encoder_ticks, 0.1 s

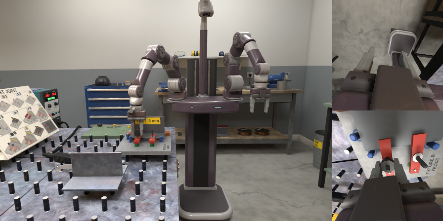R joints 32 27 31 86 0 35 145, 408 -407 129, 0 0 -100, -5 100 0, 33. L joints 15 -15 47 106 0 43 -17, 329 261 231, -1 0 -100, -3 -100 0, 65. Torso joints 687. Base. Camera 1570 -211 481, -98 -3 -19, -3 100 -2
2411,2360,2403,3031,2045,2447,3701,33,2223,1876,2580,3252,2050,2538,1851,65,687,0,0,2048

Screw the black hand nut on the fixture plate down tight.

2412,2358,2403,3032,2051,2444,3918,44,2223,1876,2580,3252,2050,2538,1852,65,687,0,0,2048
